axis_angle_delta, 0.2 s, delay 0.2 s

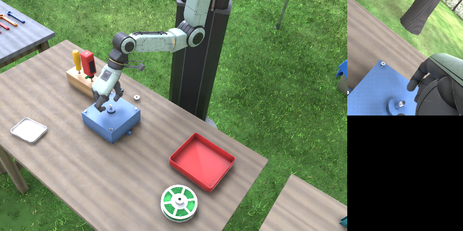R 478 -272 104, -1 0 -100, 91 -41 -1, 30, tips 22 23 130, 21 91 133, 8 52 90, -14 48 79. Camera 1288 113 1021, -67 -10 -74, -22 97 7

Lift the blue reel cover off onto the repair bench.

position: 0.1 0.0 -0.2; rotation: -0.18 -0.96 -0.19 0.6; gripper: 2.8; thumb: 0.0 0.1 -0.2; index: 0.1 -0.2 -0.3; middle: 0.0 0.0 0.1; ring: 0.0 0.1 0.0
